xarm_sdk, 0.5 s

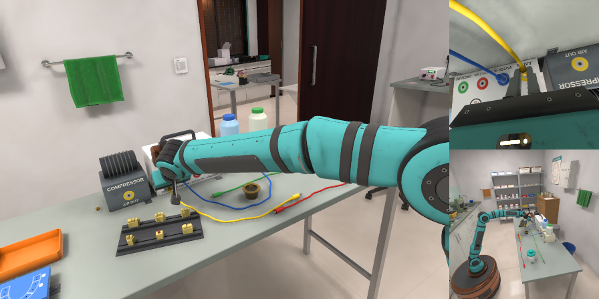R 824 551 53, 67 17 -72, -25 97 0, 13. Camera 37 513 496, 90 -19 -39, -24 -97 -8
arm.set_servo_cartesian([824.2, 550.6, 52.8, 180.0, 44.1, -165.6])
arm.set_gripper_position(98)

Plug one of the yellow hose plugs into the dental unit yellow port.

arm.set_servo_cartesian([840.4, 555.2, 51.9, 180.0, 43.9, -165.6])
arm.set_gripper_position(3)
